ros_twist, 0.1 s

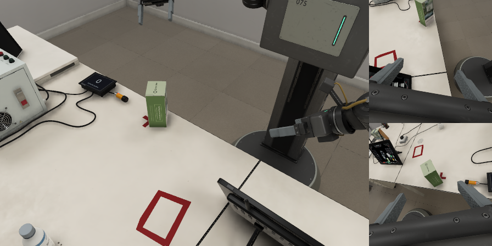R 361 -514 320, 63 47 -62, 43 -87 -22, 110. L 529 105 260, -2 -74 -67, -93 26 -26, 110. Camera 1092 203 773, -56 -44 -70, -62 79 0

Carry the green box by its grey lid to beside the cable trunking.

right_twist: {linear: {x: -0.001, y: 0.001, z: -0.001}, angular: {x: 0.00, y: 0.00, z: 0.00}}
right_gripper: {position: 0.110}
left_twist: {linear: {x: -0.001, y: 0.000, z: 0.001}, angular: {x: 0.00, y: 0.00, z: 0.00}}
left_gripper: {position: 0.110}
